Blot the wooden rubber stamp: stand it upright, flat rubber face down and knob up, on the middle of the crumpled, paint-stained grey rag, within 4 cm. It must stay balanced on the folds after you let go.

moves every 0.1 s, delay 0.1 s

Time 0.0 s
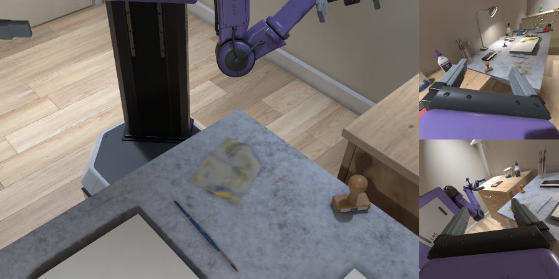C545 R432597426599507511509524403094e344556487 L571615457481507402411540521094e520665491

hold
L502500497503499499500
L505500492508498498500e513503511
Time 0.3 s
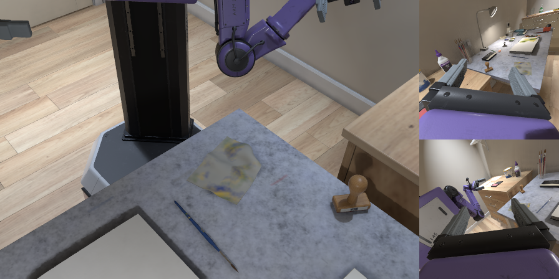C545 R432597426599507511509524403094e344556487 L571615457481507402411540521094e520665491

L508501486514497496500e524504521
L511501481519496494500e534504529
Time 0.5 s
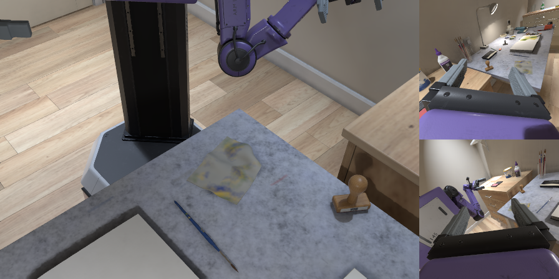C545 R432597426599507511509524403094e344556487 L572615455482514403411540522094e523665494

L512502478522495493500e541501533
L513502475524494493500e546497530
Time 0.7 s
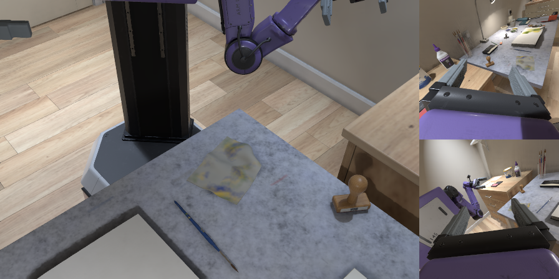C545 R432597426599507511509524403094e344556487 L574615452485525404412540525094e529666499

L512502473524493493500e549492525
L511502471524492493500e551487518
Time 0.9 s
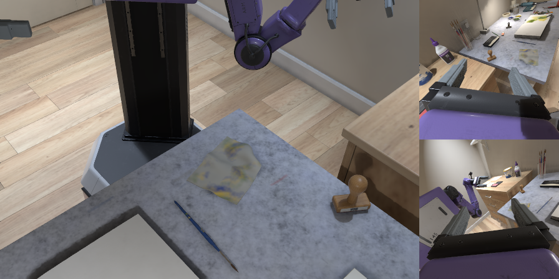C545 R432597426599507511510524403094e344556487 L575616449487535407412540527094e532666501

L510502470524491493500
L509503468524490493500
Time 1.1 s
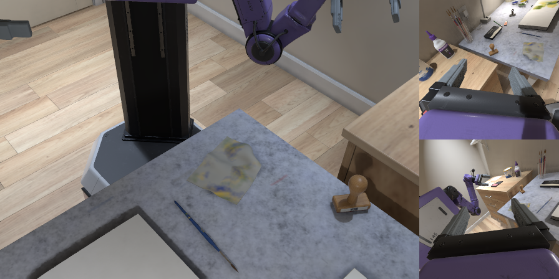C545 R432597426599507511509524403094e344556487 L577616443494550414413539529094e544663506

L507504466524490493500
L505504464523489494500
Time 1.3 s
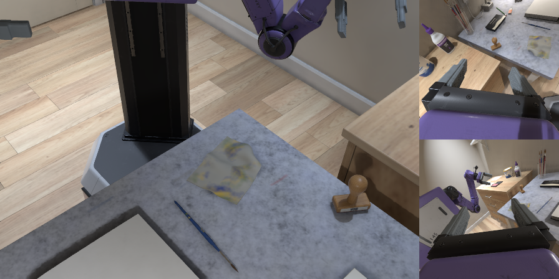C545 R432597426599507511509524403094e344556487 L579617438500561421413538530094e552659507

L503505462522488494500e555460500
L501505460522487494500e557452497
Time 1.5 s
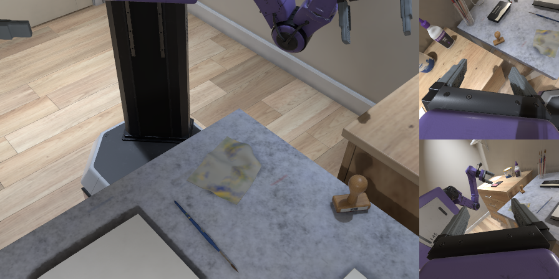C545 R432597426599507511509524403094e344556487 L579617433506570429412537529094e561653507

L498508457522486495500e555444492
L495509453521485496500e552435484
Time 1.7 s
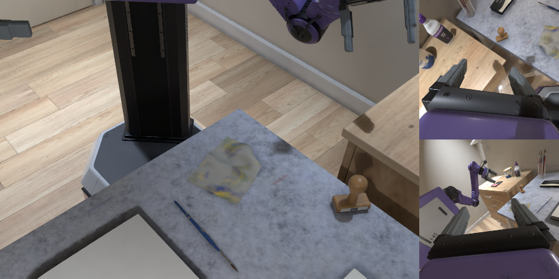C545 R432597426599507511509524403094e344556487 L579618428511576436411537528094e565650507

L496511457518485497500e555416496
L494511462514487499500e551403504
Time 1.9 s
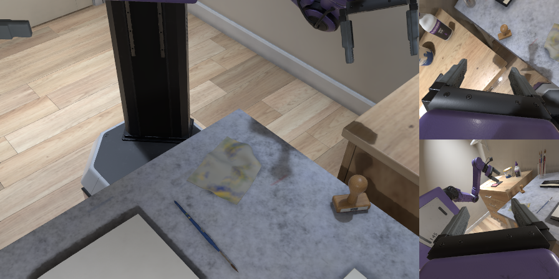C545 R432597426599507511509524403094e344556487 L578620419518584449410535525094e578634504

L493511468510488500500e541399506
L489510470507490502500e526404497
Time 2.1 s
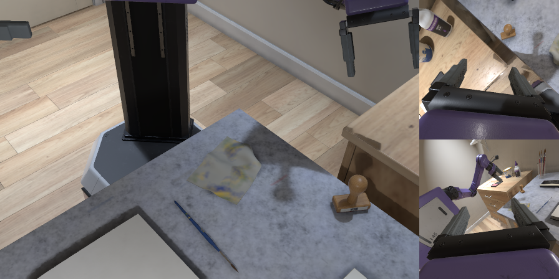C545 R432597426599507511509524403094e344556487 L578622414523587456408534521094e586618506

L486512467506489504500
L483519458506486507500
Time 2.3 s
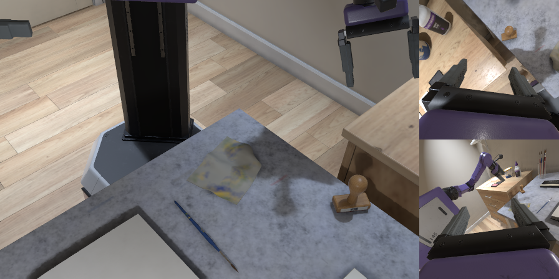C545 R432597426599507511510524403094e344556487 L577623411524588460407533518094e588611506

L478527449506483510500e487417454
L475535445503482514500e480444446
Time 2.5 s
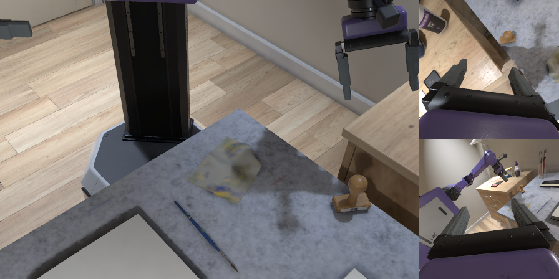C545 R432597426599507511509524403094e344556487 L575626404524591465405530512094e589596503

L473540447500484517500e480473450
L477541456497487519500
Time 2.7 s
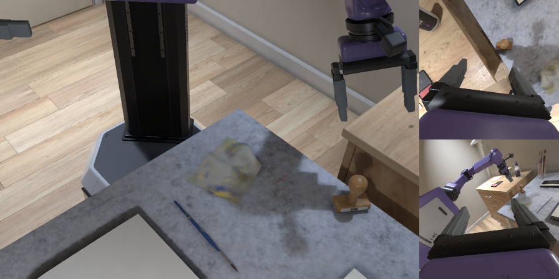C545 R432597426599507511509524403094e344556487 L572631396522593470403524503094e587583495

L484537468496489517500
L491528480495492514500
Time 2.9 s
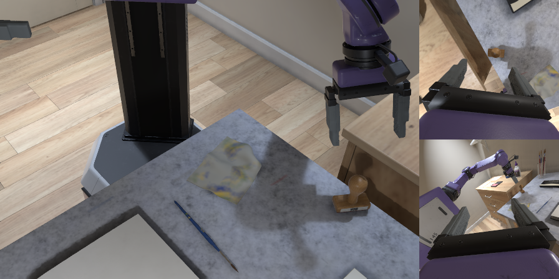C545 R432597426599507511509524403094e344556487 L568639388513595470401512494094e583581485

L496519488496495510500
hold
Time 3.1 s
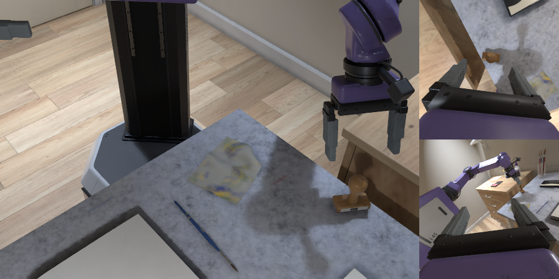C545 R432597426599507511509524403094e344556487 L567643386508595469401506491094e583583484

hold
hold
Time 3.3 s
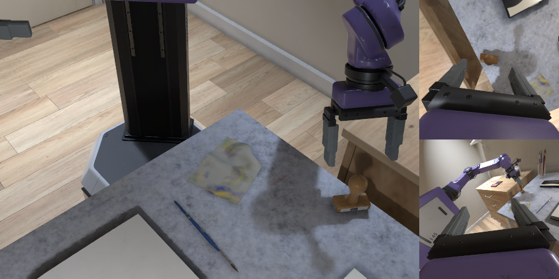C545 R432597426599507511509524403094e344556487 L567644385507594468401504490094e583583484

hold
L500512495500500500489
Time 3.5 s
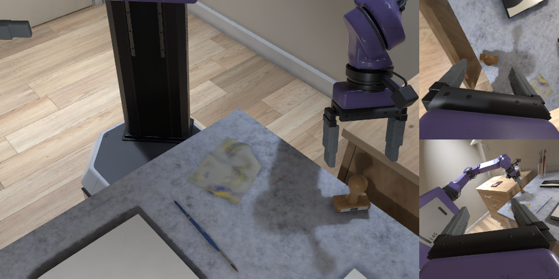C545 R432597426599507511509524403094e344556487 L567644385506594468401503490094e583583484

L501525490500500500479
L501535487
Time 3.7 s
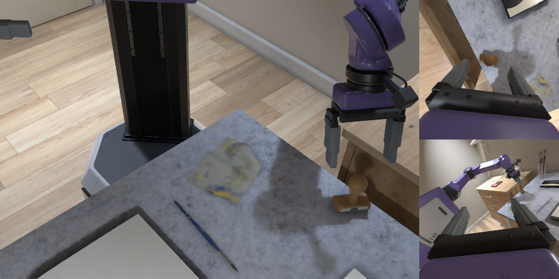C545 R432597426599507511510524403094e344556487 L567645384506594467401503490074e583583484

L501537486499500500496
L501531489
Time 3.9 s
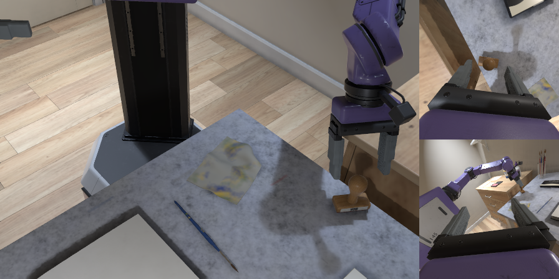C545 R432597426599507511509524403094e344556487 L567651382506594468401503490069e582584481

L501524492
L501515495
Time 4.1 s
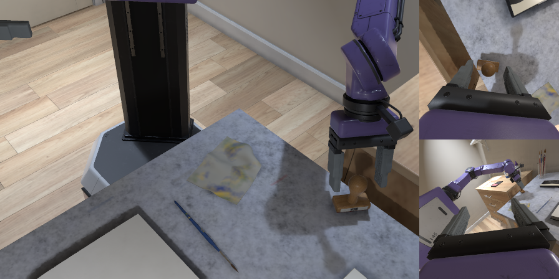C545 R432597426599507511509524403094e344556487 L567657380506594467401503490069e580585478

L501509497
hold
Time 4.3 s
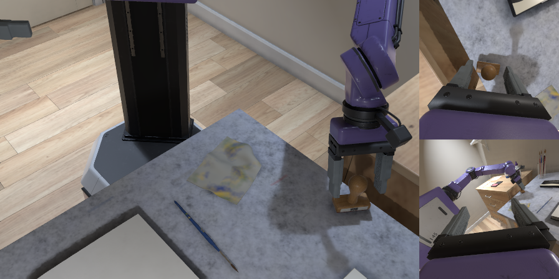C545 R432597426599507511509524403094e344556487 L567659380506594467401503490069e580586477

hold
hold
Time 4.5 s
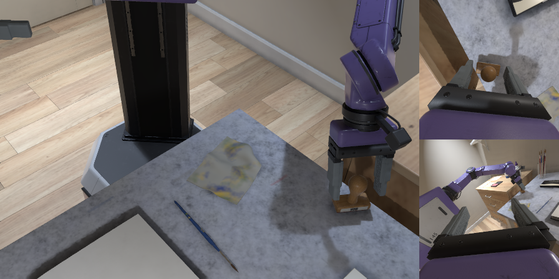C545 R432597426599507511509524403094e344556487 L568659379506594467401503490069e580586477

L500500500500500500460
L500500500500500500460
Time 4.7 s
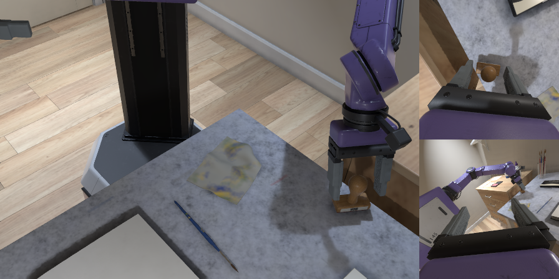C545 R432597426599507511510524403094e344556487 L568659379506594467401503490054e580586477

L500500500500500500460
L500500500500500500469
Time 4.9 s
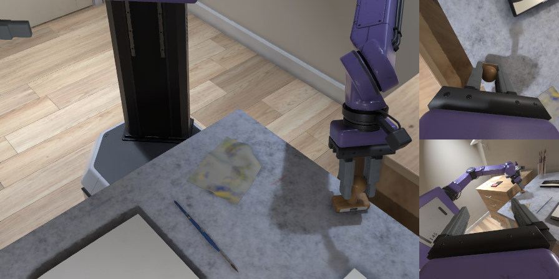C545 R432597426599507511510524403094e344556487 L568659379506594467401503490030e580586477

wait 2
L499491500
L497480501
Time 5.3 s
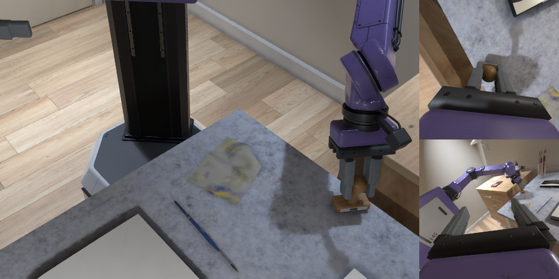C545 R432597426599507511510524403094e344556487 L568659379506594467401503490029e580586477

L489468505500502500500
L477463510500504500500
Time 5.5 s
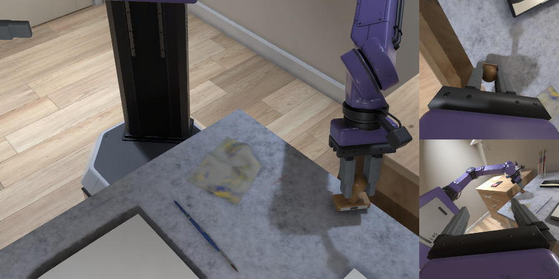C545 R432597426599507511509524403094e344556487 L567657379506594467401503490029e580585478

L461467516500506500500
L448475521501506500500
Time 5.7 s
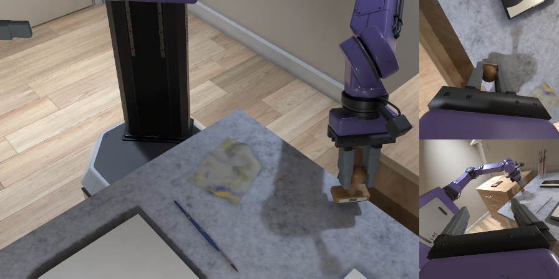C545 R432597426599507512510524403094e344556487 L564650381505594466400503492029e581583480

L439484525501507500500
L434491527501507500500
